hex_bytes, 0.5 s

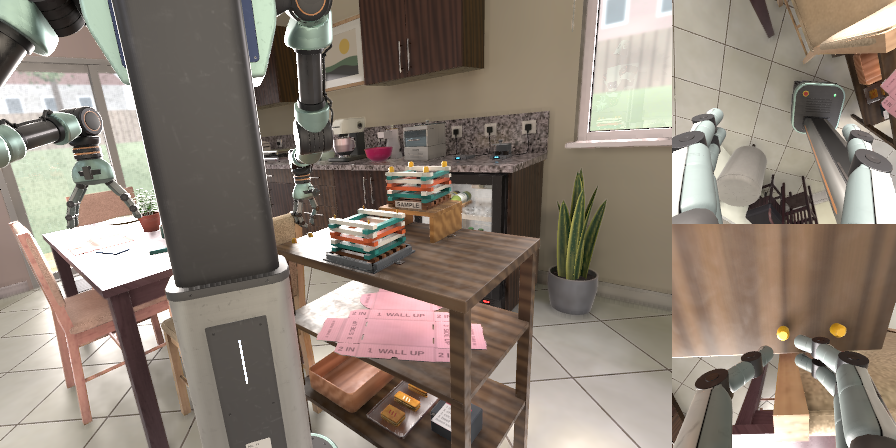R -137 327 1303, 0 100 0, -70 0 -72, 23, tips 0 -20 145, 12 19 147, -12 20 146. L -607 165 899, 0 100 0, 96 0 27, 126, tips 0 75 145, 12 -74 147, -12 -74 147. Base. Camera 385, -2 26 97, 100 9 0

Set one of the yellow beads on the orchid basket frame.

80A7E79C280180282CD118008008008008008008008008008057FE802800800800000800800800800800800800800800800800800
